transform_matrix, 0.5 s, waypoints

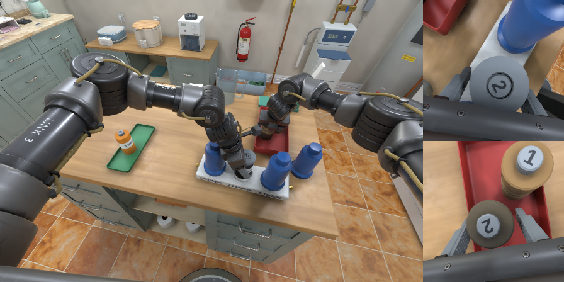R 725 -195 64, 42 -6 -91, -13 -99 0, 72. L 498 -77 92, 6 -42 -91, -99 -13 0, 74. Base. Head 5 49. Camera 128 7 635, 65 6 -75, 9 -100 0
right matrix: 0.900 -0.127 0.417 0.725 -0.114 -0.992 -0.056 -0.195 0.421 0.003 -0.907 0.064; gripper: 0.072
left matrix: 0.122 -0.991 0.058 0.498 -0.899 -0.135 -0.416 -0.077 0.420 -0.001 -0.907 0.092; gripper: 0.074
base: 0.000 0.000 0.000
head: 0.086 0.853

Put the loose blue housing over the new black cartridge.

right matrix: 0.915 0.069 0.397 0.716 0.065 -0.998 0.023 -0.200 0.397 0.005 -0.918 0.148; gripper: 0.080
left matrix: 0.122 -0.991 0.058 0.493 -0.899 -0.135 -0.416 -0.068 0.420 -0.001 -0.907 0.179
